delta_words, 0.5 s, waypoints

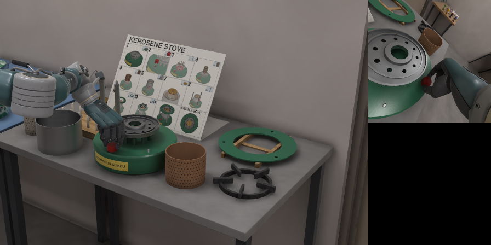R -205 751 1542, 1 100 2, 89 0 -45, 14, tips 16 27 125, 16 66 126, 6 45 69, -10 42 62, -22 41 55. Base. Camera 840, 0 40 91, 100 -1 0

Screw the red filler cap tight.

R up 1 away 1 tipaway 0 open 1t484501500i514500500m500500499r500500500l500500500 B500500500
